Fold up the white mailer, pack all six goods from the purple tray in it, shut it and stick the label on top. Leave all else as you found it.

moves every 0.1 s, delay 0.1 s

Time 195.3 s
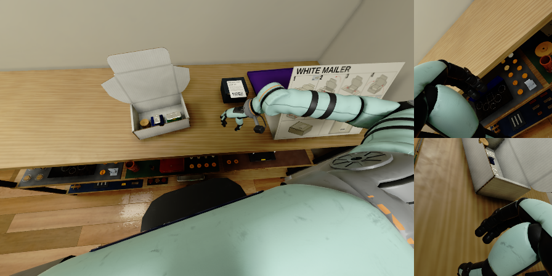C562 R528615330501600495412504546036t513514605i518564606m504564605e618563301 L367593228500600500525500403061t513498605i518424605m503424605e415590165 E483558

R484488513504488499500t500498500i500502500m500502500 L512496526501512502500t500502500i500498500m500498500
R467477526507476499500t500493500i500508500m500507500 L523494552501524505500e472503522
R460474531508473499500t500487500i500513500m500513500 L525494562501528506500i500498500e465503530
R460475531508473498500t500488500i500512500m500512500 L525494563502528505500e462501535
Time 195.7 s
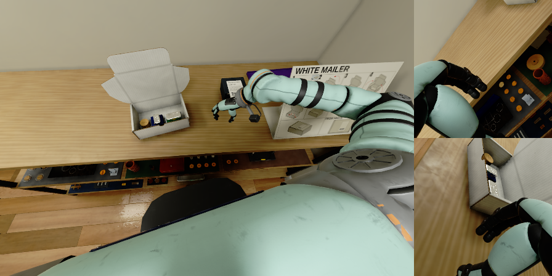C562 R518609337503600502403503525045t513511605i518568606m504568605e611564309 L373592243495600502502502400064t513499605i518423605m503422605e408591170 E483558

R461474530509472498500 L526493562502528505500e461500542
R462473529509472499500 L527492560502528506500e463498548
R463473528509473499500 L528492558503529506500e466496553
R464474528509473499500 L528492558503529505500e470495559
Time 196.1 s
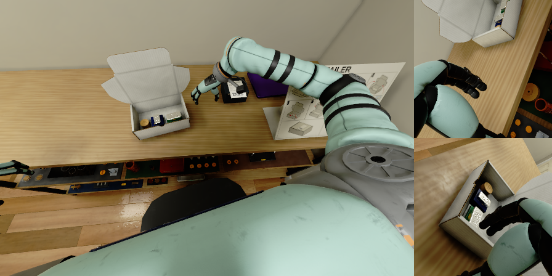C562 R501598351502599516402505482064t513501605i518578606m504578605e593563323 L385590270488599506460501408065t513499605i518422605m503422605e392590187 E483558

R463474529509473499500 L527492560503528505500e476494564
R463474530509473499500 L527492560503528505500e483493568
R466477530508475499500 L527493560503529505500e490494571
R470480530508479499500 L527493559503528505500e498493573
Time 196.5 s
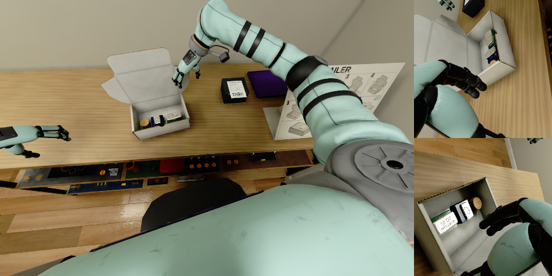C562 R484588365495596527418511444065t513500605i518578606m504578605e569558333 L396588297485598514425499434065t513499605i518422605m503422605e380586215 E483558

R476485532506486500500 L528492559503528506500e506492574
R484490531504493500500 L529491559503528506500e514490574
R493495518503497500500 L528491560503528506500e522487572
R500498505 L528492560503528505500e528483569
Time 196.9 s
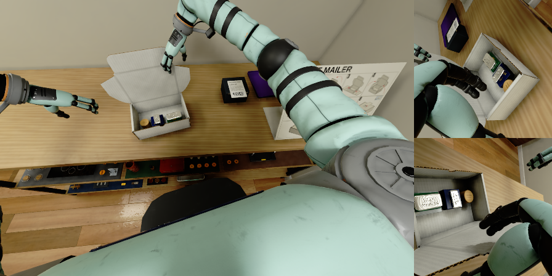C562 R474582378489595531430515430065t513500605i518578606m504578605e547550334 L408585324486596523405492471065t513499605i518422605m503422605e382581246 E483558

L527492558503527505500e534479564
L522492557503524505500e538475559
L512494553503517504500e538473551
L503496544503510503500e534473539
